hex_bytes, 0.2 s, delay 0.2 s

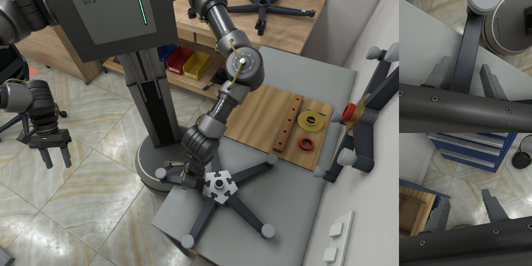R -533 711 360, 2 82 -57, -100 0 -3, 56. L -104 840 345, -28 96 5, 20 0 98, 54. Camera 884, -6 83 55, 100 7 0

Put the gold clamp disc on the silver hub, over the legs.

8008008008008008007E16FD8D973687C82C64A82F
